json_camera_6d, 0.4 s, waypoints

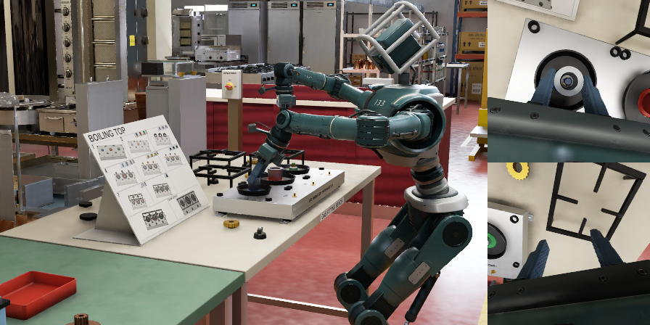R 153 -142 2683, 0 98 19, -5 -19 98, 64. L 32 46 2142, -49 81 33, 35 -17 92, 40. Base. Camera 1362, 0 -98 -18
{"right": {"position": [0.153, -0.142, 2.683], "rotation": [-0.999, 0.013, -0.051, -0.053, -0.189, 0.981], "gripper": 0.064}, "left": {"position": [0.032, 0.046, 2.142], "rotation": [-0.798, -0.567, 0.202, 0.353, -0.168, 0.920], "gripper": 0.040}, "base": [0.000, 0.000, 0.000]}

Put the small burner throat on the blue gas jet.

{"right": {"position": [0.153, -0.142, 2.683], "rotation": [-0.999, 0.013, -0.051, -0.053, -0.189, 0.981], "gripper": 0.064}, "left": {"position": [0.033, 0.055, 2.144], "rotation": [-0.799, -0.567, 0.202, 0.352, -0.167, 0.921], "gripper": 0.030}, "base": [0.000, 0.000, 0.000]}
